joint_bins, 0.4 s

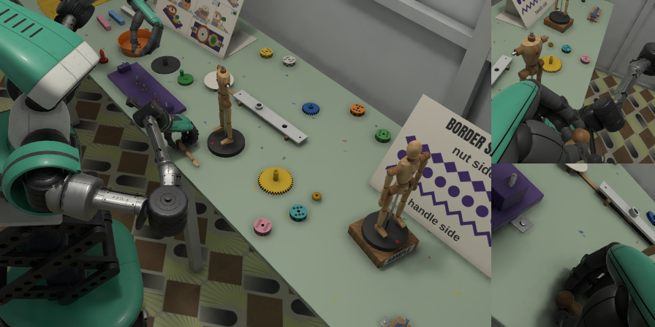R joints 101 33 -86 127 51 -78 66, 455 40 14, 1 0 -100, 86 50 0, 27, tips 15 26 123, 21 68 125, 4 70 125, -13 71 122, -28 73 109. L joints 123 67 -63 112 136 -80 43, 391 115 323, -50 -51 -70, -80 57 16, 9, tips 15 -33 124, 22 -60 126, 4 -55 125, -13 -51 121, -28 -53 109. Torso joints 106. Base. Camera 327 -1080 1126, 20 64 -74, 95 -30 0

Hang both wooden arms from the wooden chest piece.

128 128 128 128 128 128 128 58 128 131 129 128 125 129 128 124 128 128 124 128 128 124 128 122 132 128 128 126 138 124 0 130 128 128 128 128 128 128 128 128 128 128 128 128 128 128 128 128 128 128
